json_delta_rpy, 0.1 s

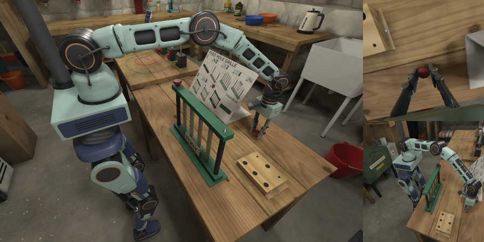R 649 -236 41, 0 0 -100, -1 100 0, 34. Base. Camera 52 -593 621, 34 68 -65, 89 -46 -1

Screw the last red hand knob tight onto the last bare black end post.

{"arm": {"position": {"x": -7.5, "y": -0.7, "z": 18.3}, "rotation": {"roll": 0.0, "pitch": -0.1, "yaw": 4.5}, "grip": 0.17}}
